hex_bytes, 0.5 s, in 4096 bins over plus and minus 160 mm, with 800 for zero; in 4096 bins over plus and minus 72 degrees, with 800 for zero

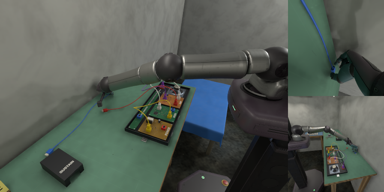R -199 542 889, 33 69 65, -89 0 46, 16, tips 15 25 125, 15 68 125, 7 43 74, -10 40 66, -22 39 60. Base. Camera 557, 2 53 85, 100 -4 0

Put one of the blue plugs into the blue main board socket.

800800800800800800EC880D84E8008047C47F8800800800800800800800800800800800800
